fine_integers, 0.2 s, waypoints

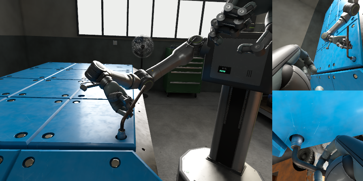R 747 -183 120, 4 100 -5, -38 -3 -92, 0, tips 20 44 127, 22 67 129, 8 52 76, -12 49 68, -26 49 61. L 809 140 379, 46 -31 -84, 16 95 -26, 19, tips 20 -30 128, 20 -82 130, 7 -52 88, -12 -48 78, -26 -47 71. Camera 1207 260 398, -70 -65 -29, -69 73 4
74748,-18289,11966,-15858,3498,2720,0,1981,4356,12682,2185,6725,12949,777,5210,7629,-1171,4899,6850,-2578,4850,6141,80905,13973,37938,1312,26115,-4033,1890,1978,-3008,12805,1994,-8201,13006,733,-5154,8802,-1158,-4809,7842,-2553,-4688,7059

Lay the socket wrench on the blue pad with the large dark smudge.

74693,-18796,11920,-15494,3340,2828,0,2413,6363,11529,2716,4459,11544,775,5308,7516,-1179,4924,6806,-2541,4867,6087,80835,13997,37977,1297,26101,-4025,1908,2022,-2922,12808,1973,-8185,13005,734,-5176,8765,-1160,-4809,7855,-2548,-4723,7076
